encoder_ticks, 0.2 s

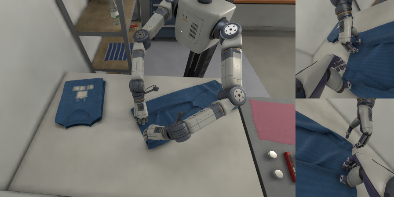R joints 75 -11 -90 39 89 -44 -16, 637 192 817, 0 0 -100, 47 88 0, 17, tips 16 32 124, 21 63 125, 4 64 125, -13 58 122, -28 59 109. L joints 60 45 -51 61 94 -67 -60, 669 325 854, 10 0 -100, -48 87 -5, 44, tips 15 -17 124, 21 -76 125, 4 -76 126, -12 -77 121, -28 -79 109. Torso joints 651. Base. Camera 842 520 1641, -32 -44 -84, -79 61 -2
2905,1922,1021,2491,3055,1544,1868,17,16,32,124,21,63,125,4,64,125,-13,58,122,-28,59,109,2726,2556,1465,2744,3120,1290,1368,44,15,-17,124,21,-76,125,4,-76,126,-12,-77,121,-28,-79,109,651,0,0,2048

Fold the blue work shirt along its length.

2901,1921,1021,2486,3056,1546,1863,18,15,30,124,21,63,125,4,64,125,-13,59,122,-28,60,109,2716,2575,1455,2793,3072,1335,1511,44,15,-17,124,21,-76,125,4,-76,126,-13,-77,121,-27,-78,109,651,0,0,2048
